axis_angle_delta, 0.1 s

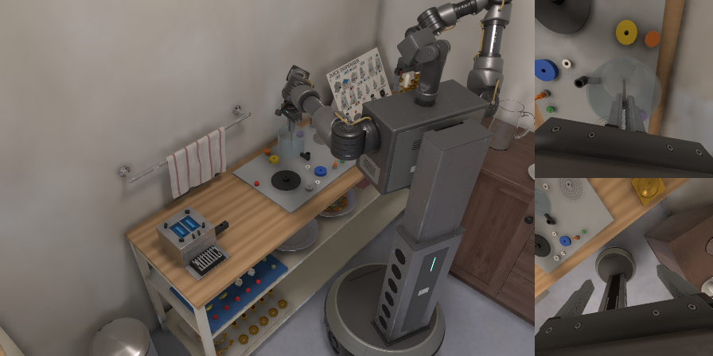R 372 -199 1177, 0 0 -100, 0 -100 0, 110. L 671 182 880, -1 0 -100, 99 16 0, 8. Base. Camera -889 889 2094, 70 -26 -66, -38 -93 -4

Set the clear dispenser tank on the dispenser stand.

right position: 0.0 0.0 0.0
left position: 0.0 0.1 1.2; gripper: 0.0
base: 0.0 0.0 0.0
